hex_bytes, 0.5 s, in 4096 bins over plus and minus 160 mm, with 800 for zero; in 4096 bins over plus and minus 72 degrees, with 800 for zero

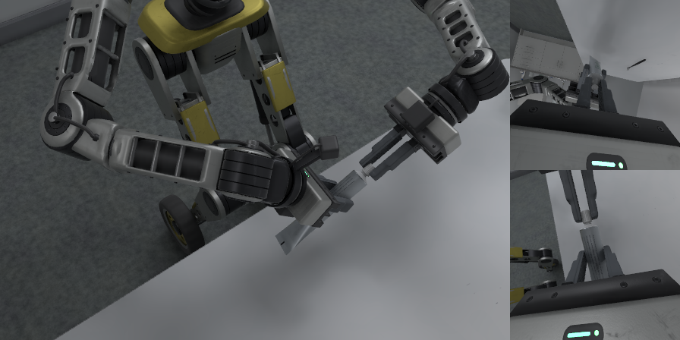R 125 655 455, 66 68 32, 48 -6 -88, 32. L 180 623 486, -74 52 -43, 52 3 -85, 14. Camera 785, 0 79 61, 100 0 0

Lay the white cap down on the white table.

800800800800800800BC47FC8047D37FE807427FFF
